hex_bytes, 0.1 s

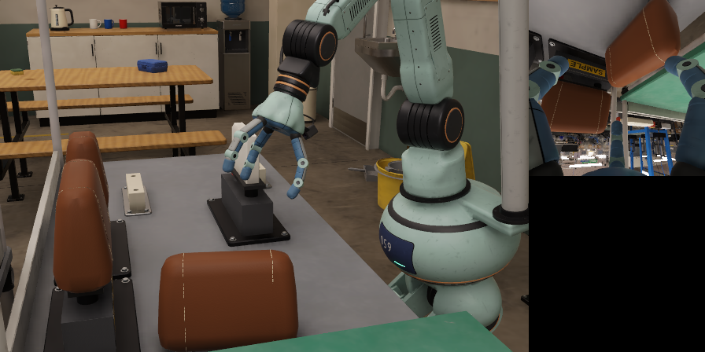R -12 312 939, -37 87 -32, 28 -23 -93, 121, tips 0 -69 147, 59 34 147, -59 34 146. Base. Camera 566, 0 31 95, 100 -1 0

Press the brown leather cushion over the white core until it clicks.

7CA8558947F280D685252800800800800800800800800800800800800
